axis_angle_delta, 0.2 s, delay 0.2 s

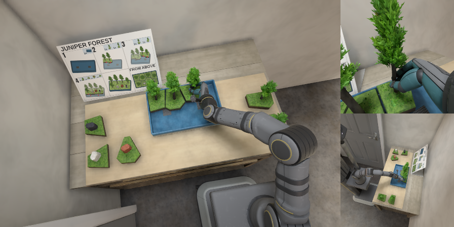R 632 175 102, 52 59 -61, 76 -65 1, 5, tips 13 31 104, 17 47 106, 3 49 105. Base. Camera 181 282 961, 37 1 -93, -15 -99 -7

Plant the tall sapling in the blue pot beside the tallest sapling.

position: 0.2 0.5 -0.5; rotation: -0.88 0.47 0.01 1.8; gripper: 0.0; thumb: 0.3 1.5 -0.6; index: -0.1 -1.1 -0.4; middle: 0.1 -0.5 -0.2
